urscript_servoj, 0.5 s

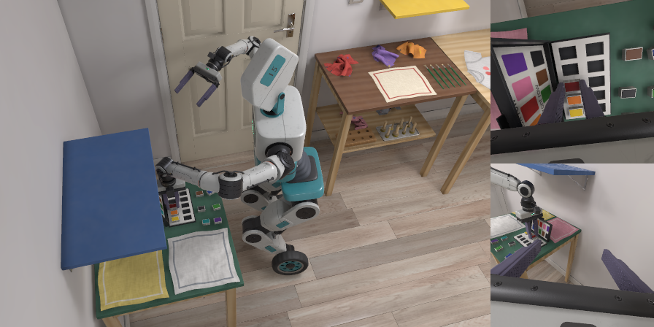R joints 106 79 -70 134 -81 46 -161, 434 -134 1081, 63 68 -38, 73 -68 0, 128. L joints -56 139 49 89 116 -75 -42, 507 279 828, 0 0 -100, -98 -21 0, 31. Torso joints 206. Base. Camera 263 1407 2419, -4 -65 -76, -100 5 1
servoj([1.8449, 1.3744, -1.2288, 2.3397, -1.4061, 0.8090, -2.8159]) # right
rq_move(0) # right
servoj([-0.9762, 2.4227, 0.8590, 1.5614, 2.0217, -1.3093, -0.7406]) # left
rq_move(193) # left
set_torso([0.206])
set_base([0.000, 0.000, 0.0000])

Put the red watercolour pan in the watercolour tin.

servoj([-0.9818, 2.4223, 0.8562, 1.5635, 2.0183, -1.3011, -0.7395]) # left
rq_move(163) # left
